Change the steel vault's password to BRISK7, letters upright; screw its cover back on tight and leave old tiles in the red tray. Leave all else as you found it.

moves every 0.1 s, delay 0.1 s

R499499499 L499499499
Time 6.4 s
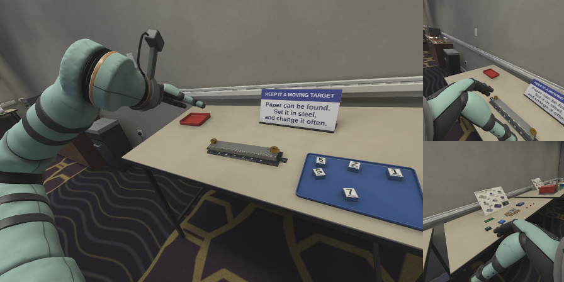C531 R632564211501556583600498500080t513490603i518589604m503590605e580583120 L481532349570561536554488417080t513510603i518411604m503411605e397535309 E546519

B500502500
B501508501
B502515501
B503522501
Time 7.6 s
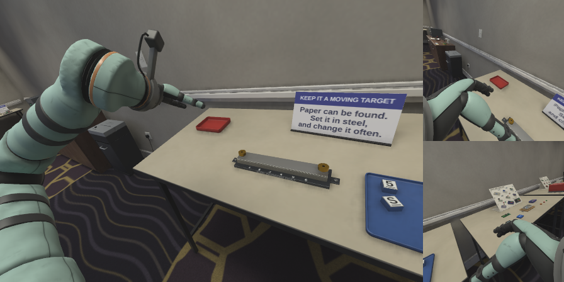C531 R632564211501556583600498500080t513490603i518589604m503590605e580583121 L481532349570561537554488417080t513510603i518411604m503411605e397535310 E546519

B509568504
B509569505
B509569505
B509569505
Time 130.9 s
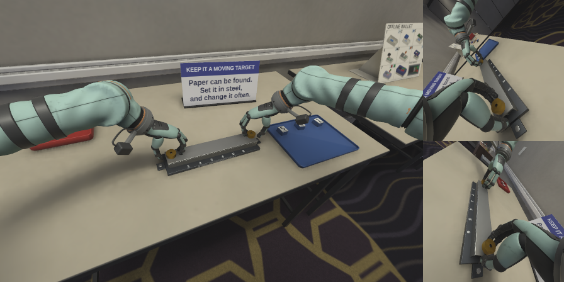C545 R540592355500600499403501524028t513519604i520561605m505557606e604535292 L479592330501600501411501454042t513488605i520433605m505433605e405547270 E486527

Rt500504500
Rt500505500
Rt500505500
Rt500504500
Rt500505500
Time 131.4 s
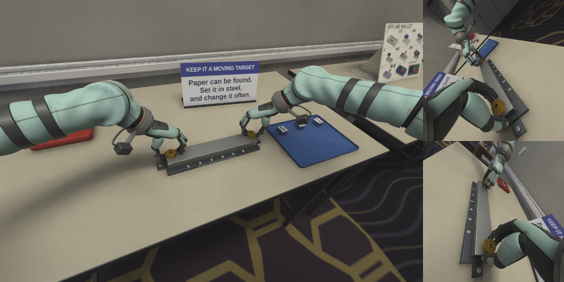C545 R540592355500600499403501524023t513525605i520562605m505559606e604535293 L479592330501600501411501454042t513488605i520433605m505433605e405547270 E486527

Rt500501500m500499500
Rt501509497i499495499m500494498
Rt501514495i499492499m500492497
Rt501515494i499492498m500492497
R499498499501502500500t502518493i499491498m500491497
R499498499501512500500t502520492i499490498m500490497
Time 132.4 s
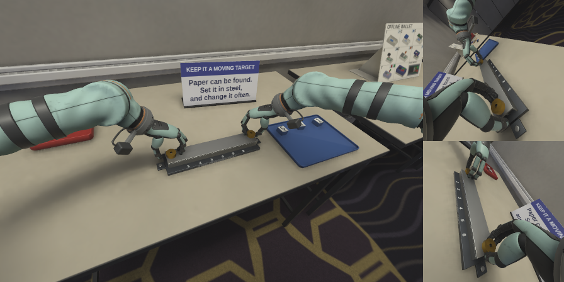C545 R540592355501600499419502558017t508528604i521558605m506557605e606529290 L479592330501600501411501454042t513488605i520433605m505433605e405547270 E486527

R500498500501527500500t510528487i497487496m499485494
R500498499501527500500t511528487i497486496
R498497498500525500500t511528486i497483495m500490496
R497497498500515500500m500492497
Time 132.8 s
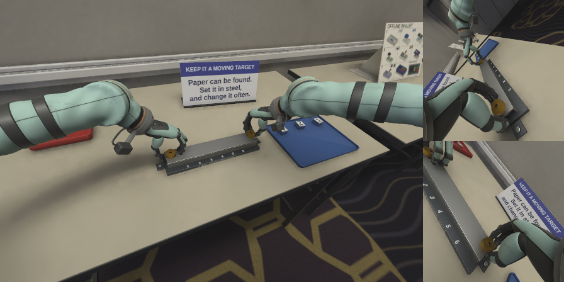C545 R540592355501600499447501585008t508532603i521559605m505548602e605525288 L479592330500600501411501454042t513488605i520433605m505433605e404547269 E486527

Ri497482494m500497499
hold
Rt513526487
R499498498
hold
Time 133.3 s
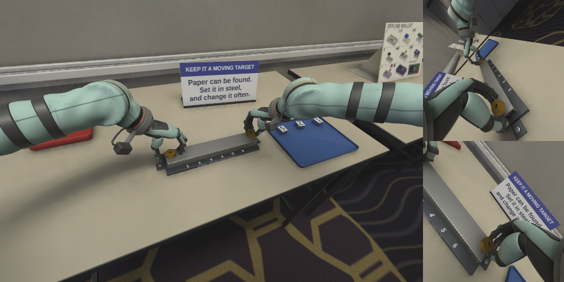C545 R541592355500600499451501587007t508533603i521559605m505547602e605524288 L479592330501600501411501454042t513488605i520433605m505433605e404547269 E486527

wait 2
Rt511521490i497485495m500499500
R497498499t505508497i499494499
Rt500499500i500501500m500501500
Rt500499500
Rt500499500i500502500m500502500
Rt501499500i500502500m500503500
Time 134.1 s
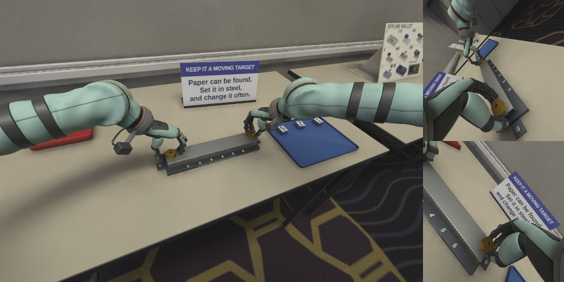C545 R541592355500600499451501587012t507530603i521561605m505548602e605524288 L479592330501600501411501454042t513488605i520433605m505433605e404547270 E486527

Rt502495500i500505500m500507501
Rt504484501i499510500m500517503
Rt506479501i499510500m501522503
Rt505482500i499505500m501516502
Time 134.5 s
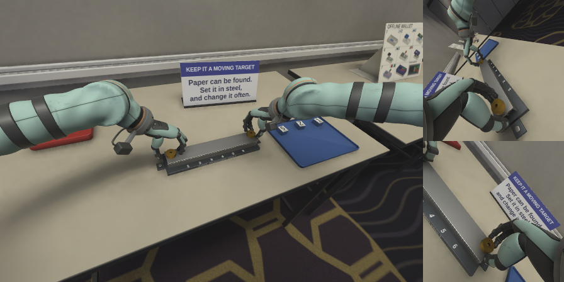C545 R540592355500600499451501587042t512514604i520571605m505566605e605524288 L479592330501600501411501454042t513488605i520433605m505433605e405547270 E486527

Rt502494500i499500500m501505501
Rt500501500i500497500m500499500
Ri500496500m500497500
hold
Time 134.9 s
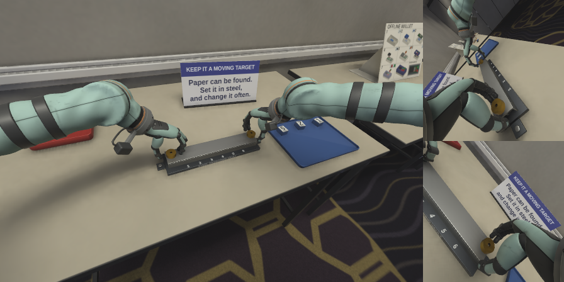C545 R540592355500600499451501587043t512512604i520568605m505567605e605524288 L479592330501600501411501454042t513488605i520433605m505433605e405547270 E486527

R500497498 L500497498
R499487498501500500500 L499489498
R498476497502499500500t500497500i500502500m500503500 L498479497501500500500t500502500i500498500m500498500
R503468490506497500500t500492500i500508500m500509500 L493471488506500499500t500508500i500492500m500492500
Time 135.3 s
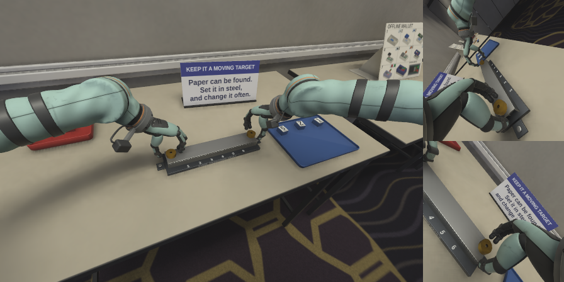C545 R540587354500600501450500587043t512512604i520567605m505567605e606523287 L479588329501600501411501454042t513488605i520433605m505433605e404544269 E486527

R510464484512495499500t500486500i500514500m500514500 L488465478511500498500t500513500i500487500m500487500
R514464480516493499500t500483500i500517500m500517500 L483464471514500497500t500517500i500483500m500483500
R515468479516492500500t501484499i500514499m500515500 L481466468516500496500t500516499m500484500
R515470480516492500500i500509499 L480469469516500497500t500511498i499493499
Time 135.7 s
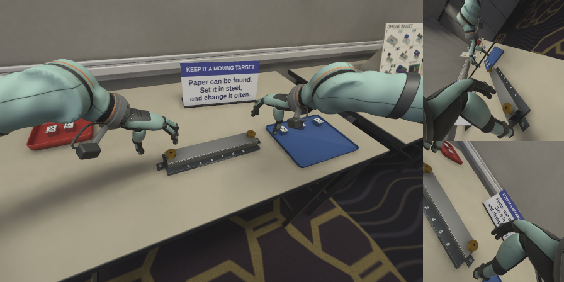C545 R546573348500598522442482580079t512494604i520586605m506585605e617522274 L472573319505597522412514455077t513505605i520415605m505415605e390538257 E486527

R515472481516493500500 L481471471515501497500i500496499
R512477484513494500500 L485477476513501497500
R509483487509495500500 L489483481509500498500
R505490493505497500500 L494490490505500499500i500499500
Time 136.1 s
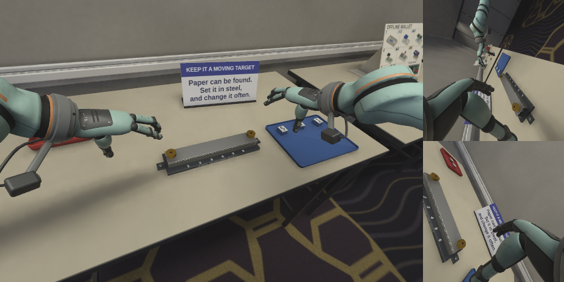C545 R552562342497591542435466568080t513489603i520589604m506589605e625524262 L466563309508590542412527460080t513511603i520411604m505411605e380535244 E486527

R502496498 L498496497
R500499500500500500500
hold
hold
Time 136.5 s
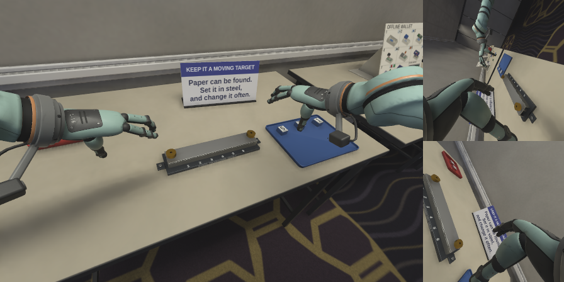C545 R552562342497590543435466567080t513489603i520589604m506589605e626524260 L465562309509590542412527460080t513511603i520411604m505411605e380535242 E486527

hold
R500498498 L500498498
hold
R500498499
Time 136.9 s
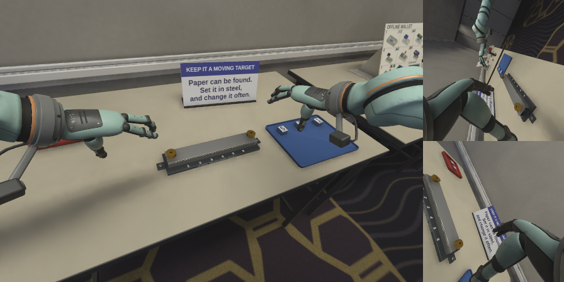C545 R552562341496590543435466567080t513489603i520589604m506589605e626524260 L465562309509590542412527460080t513511603i520411604m505411605e380535242 E486527

hold
hold
hold
hold
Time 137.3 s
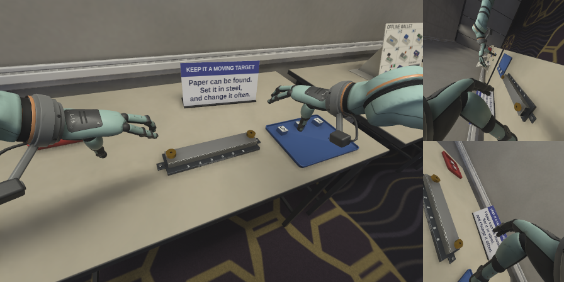C545 R552562341496590543435466568080t513489603i520589604m506589605e626524260 L465562309509590542412527460080t513511603i520411604m505411605e380535242 E486527

hold
hold
hold
hold
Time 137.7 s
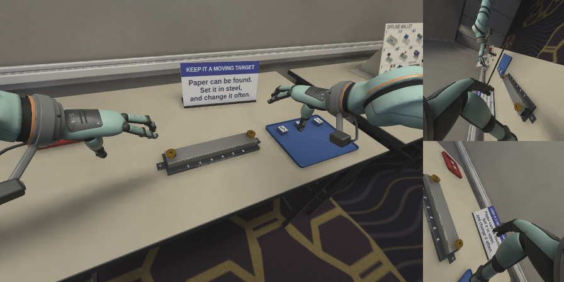C545 R552562341496590543435466568080t513489603i520589604m506589605e626524260 L465562309509590542412527460080t513511603i520411604m505411605e380535242 E486527

done
